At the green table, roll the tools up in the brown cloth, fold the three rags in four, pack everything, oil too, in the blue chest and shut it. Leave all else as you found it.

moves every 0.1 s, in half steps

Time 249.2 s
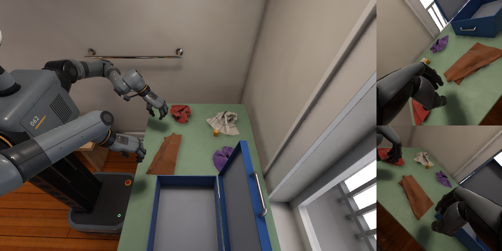C549 R441657349491600499599509514026t517525624i525568624m506568625r486568621e400568268 L457673419494600502405494530026t516475624i525432624m506432625r486432621e375645489

L520490556499510496500
L523490556499512496500
L522492557500512497500
L522492557500510497500
L522492557497510497500
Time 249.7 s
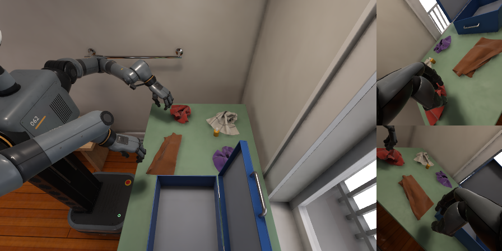C549 R441657349491600499599509514026t517525624i525568624m506568625r486568621e400568268 L463671434497600502408497539026t516475624i525432624m506432625r486432621e368640492

L522490555497510497500
L517492546499508496500
L511494532500506497500
R500500500 L507496518
L504498507
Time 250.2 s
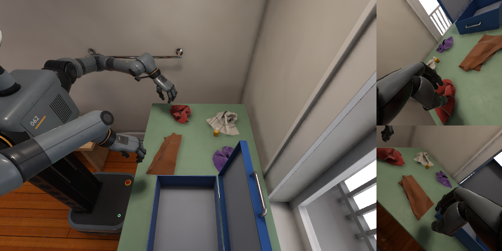C549 R441657349491600499599509514026t517525624i525568624m506568625r486568621e400568268 L467669445500600500411500545026t516475624i525432624m506432625r486432621e366639493

hold
hold
hold
R497502503501500502500
R493504511507502505500
R488506520515504508500e503502500
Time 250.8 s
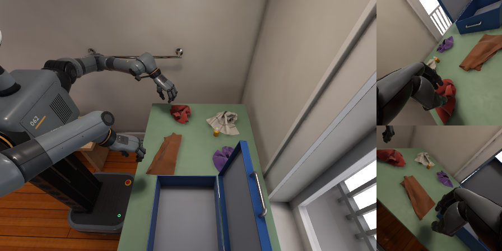C549 R440658351489599502599511513026t517525624i525568624m506568625r486568621e401568269 L467669445500600500411500545026t516475624i525432624m506432625r486432621e366639493

R482508531524508514500e503506497
R473508543531510518500
R469506554538514523500
R466502562547520528500
R465494571555526535500e508530488
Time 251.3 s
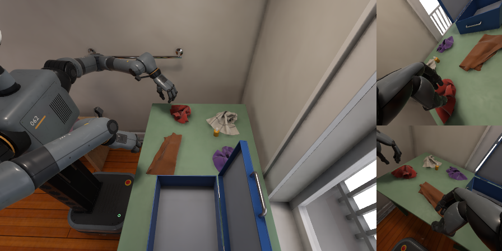C549 R432659366472588538596528507026t517525624i525568624m506568625r486568621e403573267 L467669445500600500411500545026t516475624i525432624m506432625r486432621e366639493

R469482575560530541500e508532488
R476468577565536544500e508538485
R489454574571542551500e506544482
R504442567576550557500
R525432555578556560500
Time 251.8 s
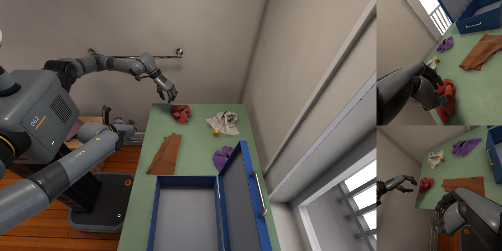C549 R429645387469531590575566503026t517525624i525568624m506568625r486568621e405582264 L467669445500600500411500545026t516475624i525432624m506432625r486432621e366639493

R548426538582562564500
R573428512584566570500
R595438483586572572500
R614452452587578573500
R619468427590580574500e492558484
